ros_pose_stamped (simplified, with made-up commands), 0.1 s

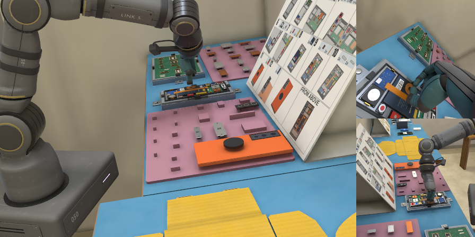R 380 284 34, 0 1 -100, -24 97 1, 0, tips 15 31 90, 15 47 92, 6 36 62. Base. Camera 667 -633 352, -32 86 -39, 95 28 -14
pose: {position: {x: 0.3796, y: 0.2838, z: 0.0335}, orientation: {x: 0.120, y: -0.993, z: -0.006, w: 0.001}}
gripper: {position: 0.0000}
thumb: {thumb_x: 0.0149, thumb_y: 0.0312, thumb_z: 0.0902}
index: {index_x: 0.0153, index_y: 0.0475, index_z: 0.0920}
middle: {middle_x: 0.0056, middle_y: 0.0364, middle_z: 0.0624}
base: {forward: 0.0000, left: 0.0000, turn_left: 0.000}

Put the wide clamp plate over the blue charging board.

pose: {position: {x: 0.3801, y: 0.2824, z: 0.0401}, orientation: {x: 0.115, y: -0.993, z: -0.005, w: 0.001}}
gripper: {position: 0.0007}
thumb: {thumb_x: 0.0149, thumb_y: 0.0282, thumb_z: 0.0902}
index: {index_x: 0.0153, index_y: 0.0505, index_z: 0.0910}
middle: {middle_x: 0.0056, middle_y: 0.0364, middle_z: 0.0625}
base: {forward: 0.0002, left: 0.0002, turn_left: 0.000}
